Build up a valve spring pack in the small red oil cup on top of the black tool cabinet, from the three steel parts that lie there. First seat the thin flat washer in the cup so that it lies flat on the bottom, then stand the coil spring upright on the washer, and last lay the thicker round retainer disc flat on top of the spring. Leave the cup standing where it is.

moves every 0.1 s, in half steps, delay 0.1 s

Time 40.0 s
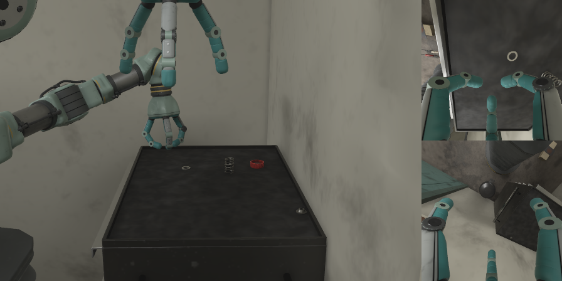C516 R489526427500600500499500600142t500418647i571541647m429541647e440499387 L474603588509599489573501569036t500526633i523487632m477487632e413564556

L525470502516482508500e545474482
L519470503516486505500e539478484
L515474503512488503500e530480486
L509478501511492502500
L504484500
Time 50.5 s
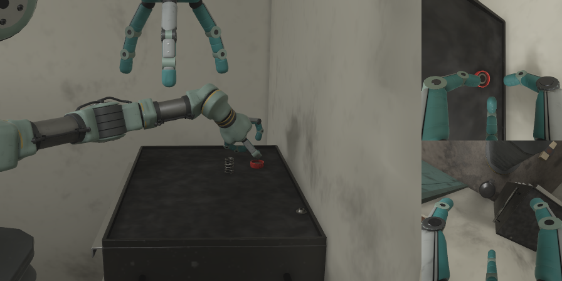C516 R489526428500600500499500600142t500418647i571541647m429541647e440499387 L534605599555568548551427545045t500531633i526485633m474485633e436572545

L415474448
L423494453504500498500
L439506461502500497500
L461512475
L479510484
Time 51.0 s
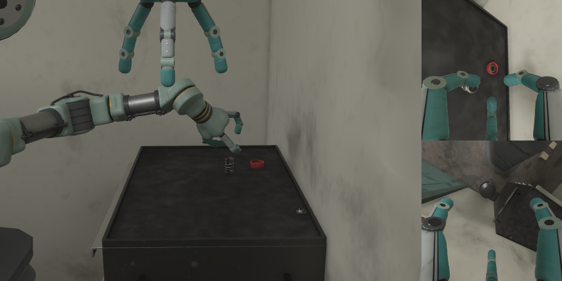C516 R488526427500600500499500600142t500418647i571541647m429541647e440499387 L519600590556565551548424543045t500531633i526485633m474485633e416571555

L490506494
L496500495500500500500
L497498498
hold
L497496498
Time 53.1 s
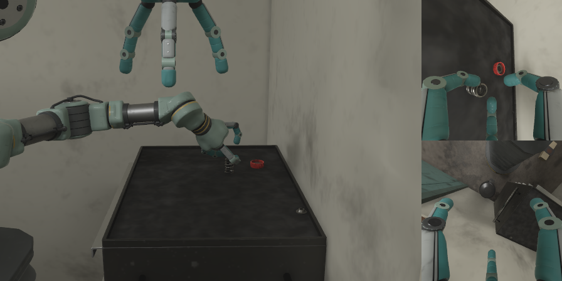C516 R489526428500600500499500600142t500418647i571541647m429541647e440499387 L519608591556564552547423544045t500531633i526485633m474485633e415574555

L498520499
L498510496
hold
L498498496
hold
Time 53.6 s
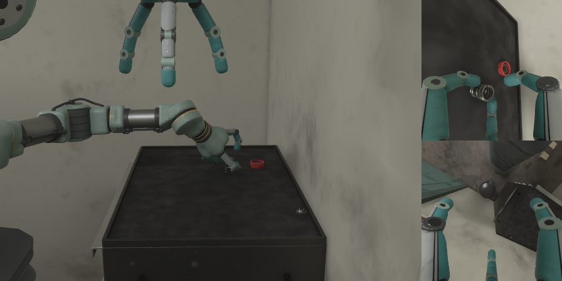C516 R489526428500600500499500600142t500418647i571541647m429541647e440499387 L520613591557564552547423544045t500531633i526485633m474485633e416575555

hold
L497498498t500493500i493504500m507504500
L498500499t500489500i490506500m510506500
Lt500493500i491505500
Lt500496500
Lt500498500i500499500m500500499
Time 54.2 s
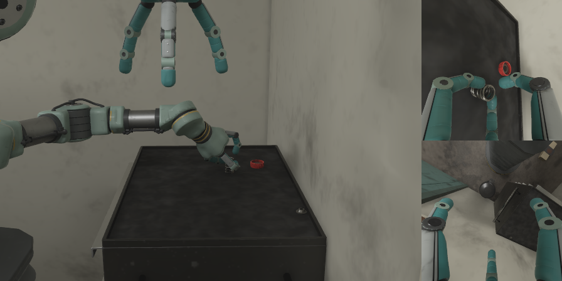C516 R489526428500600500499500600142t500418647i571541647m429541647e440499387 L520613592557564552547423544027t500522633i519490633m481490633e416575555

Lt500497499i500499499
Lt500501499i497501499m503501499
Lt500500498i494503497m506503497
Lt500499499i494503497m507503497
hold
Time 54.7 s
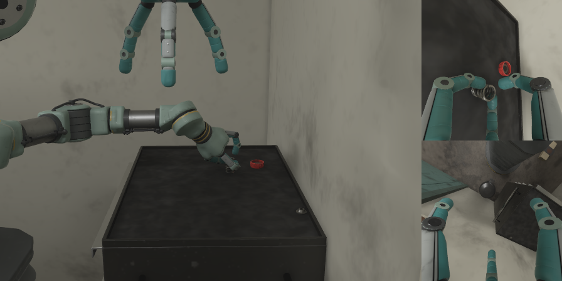C516 R489526428500600500499500600142t500418647i571541647m429541647e440499387 L520613592557564552547423544025t500521631i518491632m482491633e416575555

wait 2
L497488498
L497480498
L501462498
L509446504500502500500
L534438517
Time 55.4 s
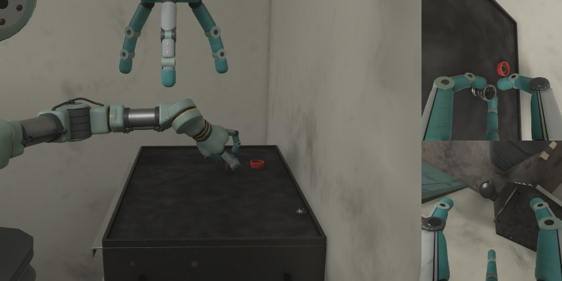C516 R489526428500600500499500600142t500418647i571541647m429541647e440499387 L520611592556564552547423544023t500519631i518492632m482492632e416575555

L557440530502502501500
L573460538
L573480538503502499500
L559500531
L541508522501502498500
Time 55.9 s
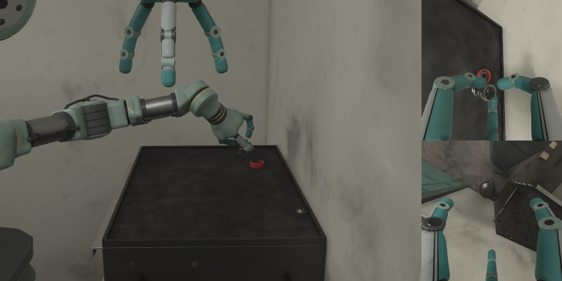C516 R489526427500600500499500600142t500418647i571541647m429541647e440499387 L532601598557565551548424543023t500519631i518492632m482492632e430572548

L521508511
L507504504
L500502500
hold
hold
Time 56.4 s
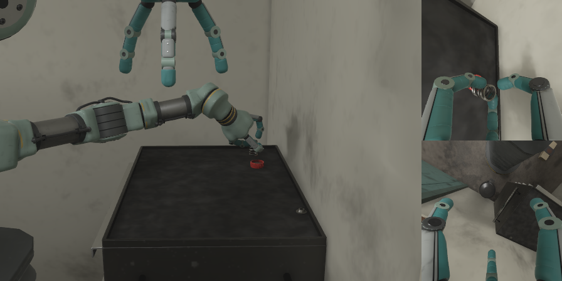C516 R489526428500600500499500600142t500418647i571541647m429541647e440499387 L537604601558564550548423542023t500519631i518492632m482492632e438573543

hold
hold
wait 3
L493496496
hold
hold
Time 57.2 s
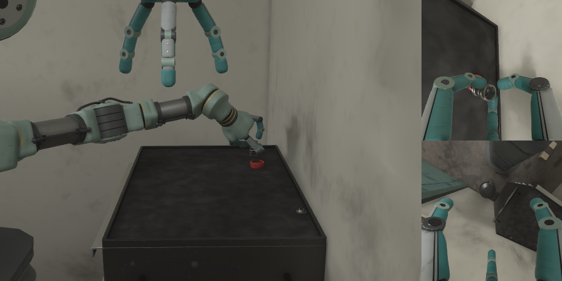C516 R489526428500600500499500600142t500418647i571541647m429541647e440499386 L538604601558564551548423542023t500519631i518492632m482492632e439573543

L495494497
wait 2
L503500502
L510504506
L515512510
L515514507
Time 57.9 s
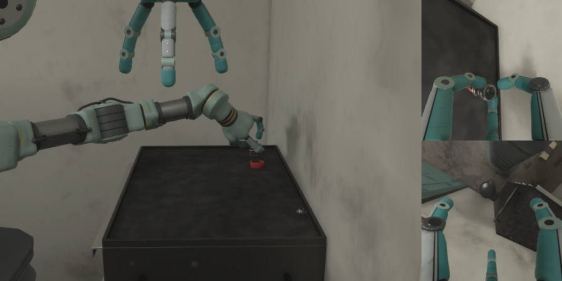C516 R489526428500600500499500600142t500418647i571541647m429541647e440499387 L538604602558564551548423542023t500519631i518492632m482492632e440573542

L508516505
L504516500
hold
hold
hold
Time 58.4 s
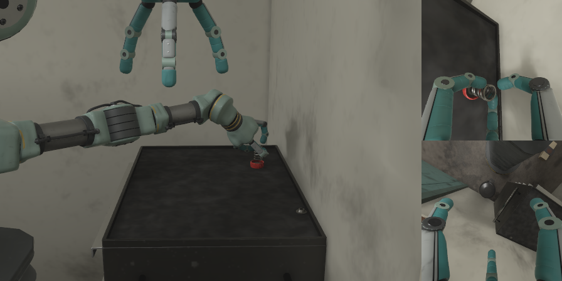C516 R489526428500600500499500600142t500418647i571541647m429541647e440499387 L541608604558564550548423542023t500519631i518492632m482492632e447573536

L493496493
hold
hold
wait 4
L493494493
hold
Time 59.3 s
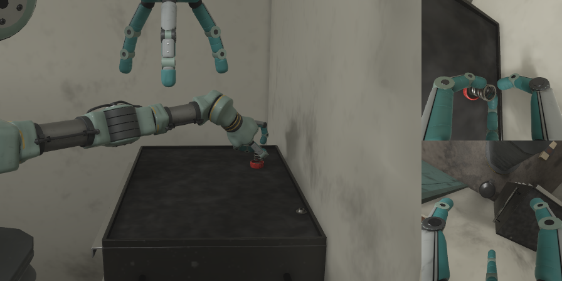C516 R489526428500600500499500600142t500418647i571541647m429541647e440499387 L541609604558564551548423542023t500519631i518492632m482492632e447573536

hold
hold
L493502493
L493508493
L492512495
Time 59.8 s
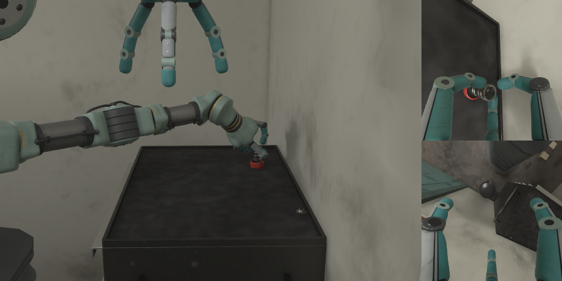C516 R489526428500600500499500600142t500418647i571541647m429541647e440499387 L541609604558564551548423542023t500519631i518492632m482492632e447573536

L492512495
L493508496
L494504494
hold
Li494501498
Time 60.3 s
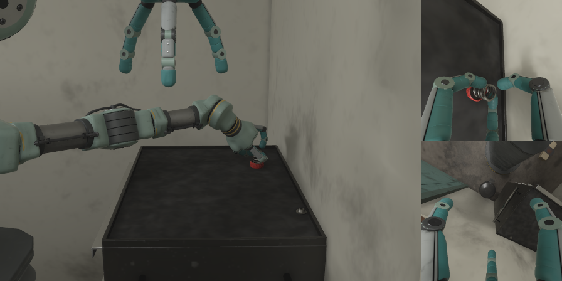C516 R489526428500600500499500600142t500418647i571541647m429541647e440499387 L541612604558564551548423542023t500519631i518492632m482492632e446575536

hold
hold
hold
Lt500501500i496500498m505500498
L494494494t500505500i500497499m500498499
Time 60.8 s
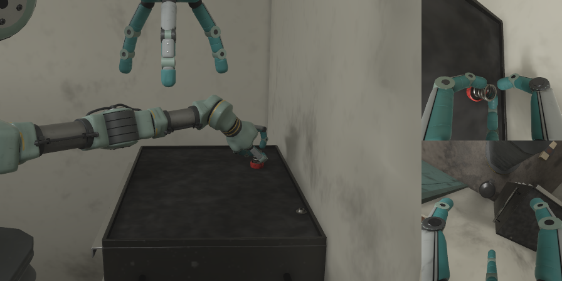C516 R489526428500600500499500600142t500418647i571541647m429541647e440499387 L541612604558564551548423542023t500519631i518492632m482492632e446575536

L494492494t500508501i505495500m495495500
L494488494t500508501i507494500m493494500
L494478494i507495501m493494501
L493466493i504497500m496497500
L494446487500506500500i501499500m499499500
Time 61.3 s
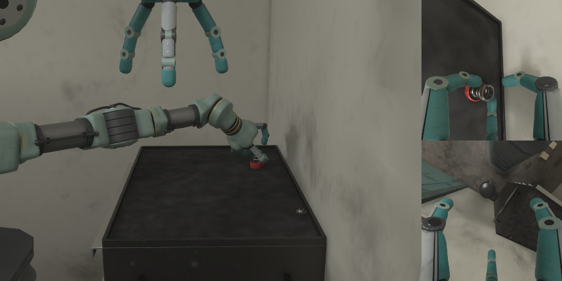C516 R489526428500600500499500600142t500418647i571541647m429541647e440499387 L541610604558564551548423542041t500529632i525486632m475486633e446574537

L496432473499510502500
L500430441497514505500
L500442407496514507500
L502458382495514508500
L503472373495514508500
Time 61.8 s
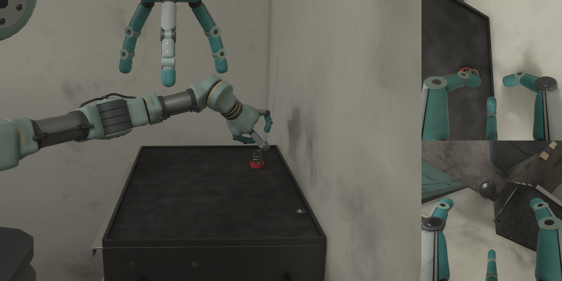C516 R489526428500600500499500600142t500418647i571541647m429541647e440499387 L542599594560566545553425539042t500529632i525485632m475485632e442570541

L506482368493516507500
L507490367493516507500
L507498367495516508500
L508502370495514508500
L508506370495514508500
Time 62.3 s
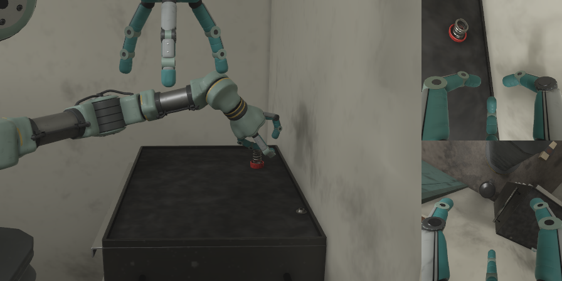C516 R489526427500600500499500600142t500418647i571541647m429541647e440499387 L543596566560571536562430536042t500529632i525485632m475485632e438569543

L507510371495514508500
L507514371496516509500
L507520371497516508500
L507528374496516507500
L508536377496514507500
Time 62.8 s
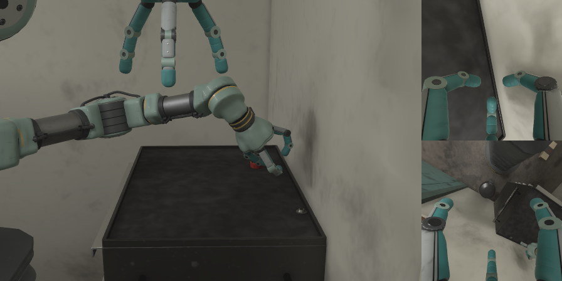C516 R489526427500600500499500600142t500418647i571541647m429541647e440499387 L545600539559576527569435531042t500529632i525485632m475485632e442569540

L507540390495514508500
L504542405496514509500
L502540430497514508500
L500534452498512506500
L500522471500510504500
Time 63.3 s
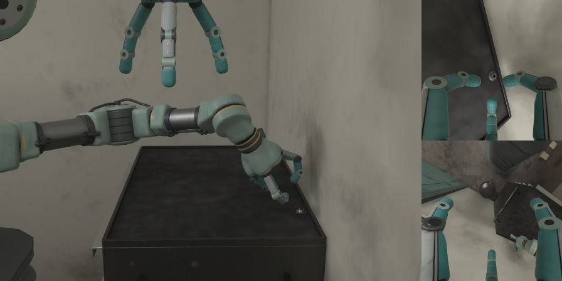C516 R489526427500600500499500600142t500418647i571541647m429541647e440499387 L547609518557580520576440525042t500529632i525485632m475485632e448572535

L498510484
L497502493
L498500496
hold
hold
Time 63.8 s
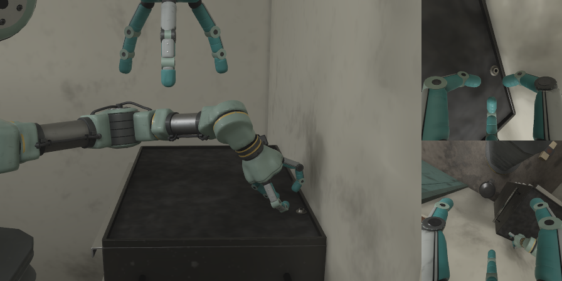C516 R489526428500600500499500600142t500418647i571541647m429541647e440499387 L547612516556581517578441523042t500529632i525485632m475485632e449574534

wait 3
L498496499
L500498500
hold
L500498500
L498496499
hold
hold
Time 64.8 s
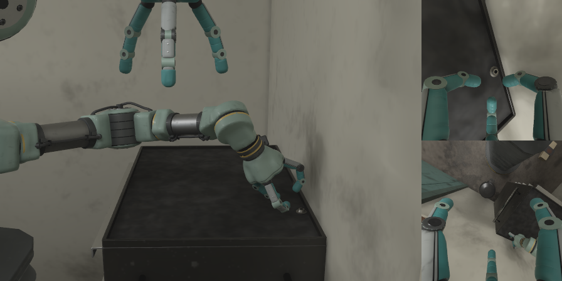C516 R489526428500600500499500600142t500418647i571541647m429541647e440499387 L547612516556581517578441523042t500529632i525485632m475485632e449574534

Lt500496500
Lt500498502
Lt500498502
Lt500498502
Lt500498502
hold
Lt500498502
Lt500498502
hold
Lt500498502
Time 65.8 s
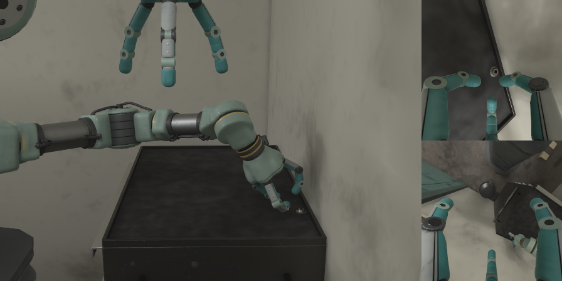C516 R489526428500600500499500600142t500418647i571541647m429541647e440499387 L547612516556581517578441523038t500523637i525485632m475485632e449574534

hold
Lt500498502
Lt500498501
Lt500497500
L503500499t500496500
L509504501t500496500
L512506503497500501500t500496499
L513506501t500496499
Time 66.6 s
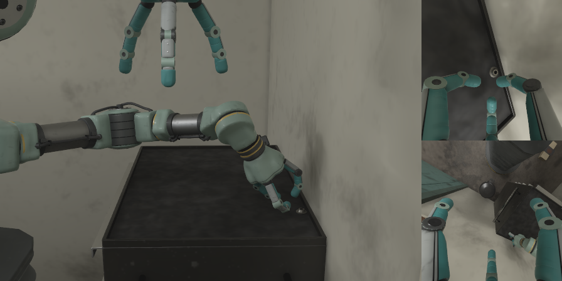C516 R489526428500600500499500600142t500418647i571541647m429541647e440499387 L548613517556581517578441523034t500517639i525485632m475485632e450574533

L512506503t500496499
L511506502t500496499
L511506502t500496499
L509504501t500496499
L509502501t500496499
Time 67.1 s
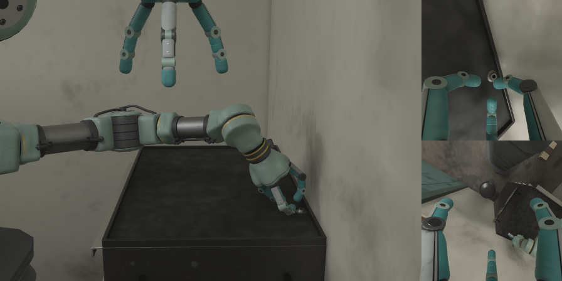C516 R489526428500600500499500600142t500418647i571541647m429541647e440499387 L551615518556581516578442523030t500511638i525485632m475485632e452575531

L507502500t500496499
L506500499t500496499
L504500500t500496499
Lt500496499
L500498500t500496499
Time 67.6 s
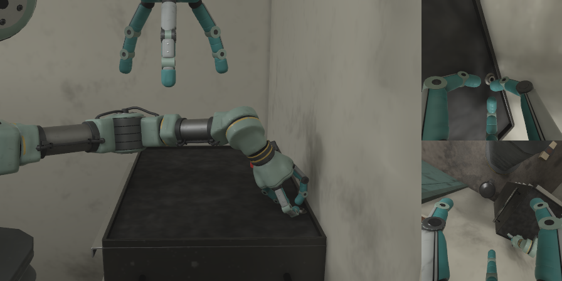C516 R489526428500600500499500600142t500418647i571541647m429541647e440499387 L553616518556581516578442523026t500505636i525485632m475485632e453576530

Lt500496498
hold
L497496498500502500500t500498499
hold
hold
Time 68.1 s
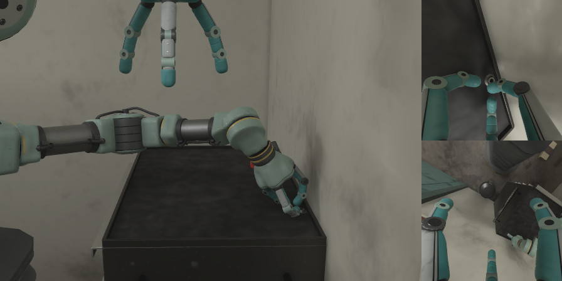C516 R489526428500600500499500600142t500418647i571541647m429541647e440499387 L553616518556581516578442523023t500500634i525485632m475485632e453576530

hold
L504500500501500498500
L509502501502500497500
L513506501
L510508499502498497500
L506508499
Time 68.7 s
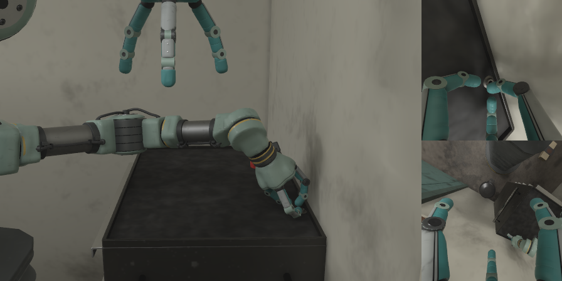C516 R489526428500600500499500600142t500418647i571541647m429541647e440499387 L555617519557581516577441522023t500499634i525485632m475485632e454576529

L501508498
L498506499501500498500
hold
Lt500500501
Lt500499500
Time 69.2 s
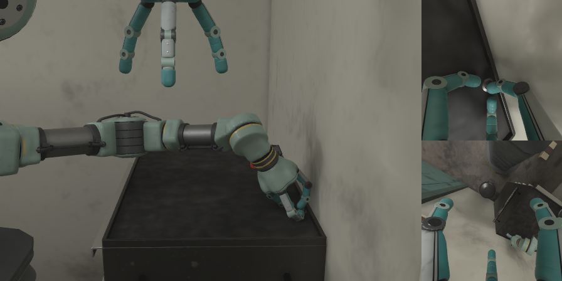C516 R488526427500600500499500600142t500418647i571541647m429541647e440499387 L556619519558580517576439522023t500499634i525485632m475485632e454578528

Lt500498500
hold
Lt500498499
Lt500498499
L495502497
L489502495
L479502491t500499499
L467502488t500500499
L455502485
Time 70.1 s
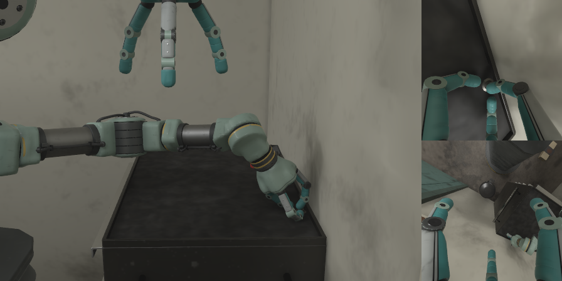C516 R489526427500600500499500600142t500418647i571541647m429541647e440499387 L555619519558579517576439522024t500498634i525485632m475485632e453578529

L446500484t500501500
L443500482t500499500
L443500482t500499501
L449498484
L457498486t500500501
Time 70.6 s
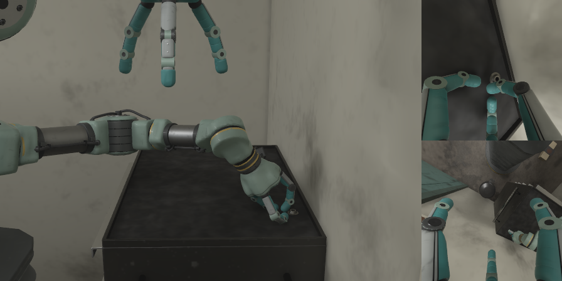C516 R489526428500600500499500600142t500418647i571541647m429541647e440499387 L545619516558579517576439522023t500499634i525486632m475486632e447578535

L469498489
L479498491
hold
hold
hold
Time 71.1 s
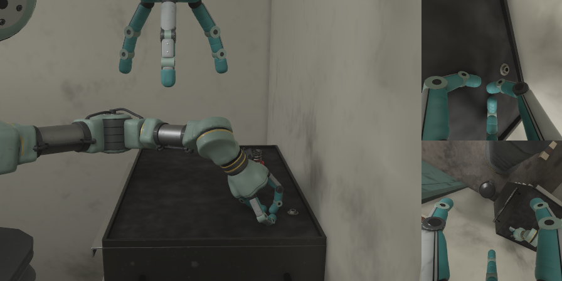C516 R489526427500600500499500600142t500418647i571541647m429541647e440499387 L539619514558579517576439522023t500499635i525486632m475486632e444578538

L501490498
L504486500499500502500
L517480504498500503500
L531480508
L541484510498500506500
L532490506
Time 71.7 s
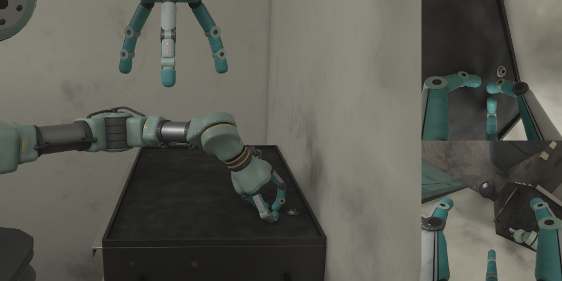C516 R489526428500600500499500600142t500418647i571541647m429541647e440499387 L542617515557581517577441523023t500499635i525486632m475486632e446577537

hold
L503496499
hold
hold
hold
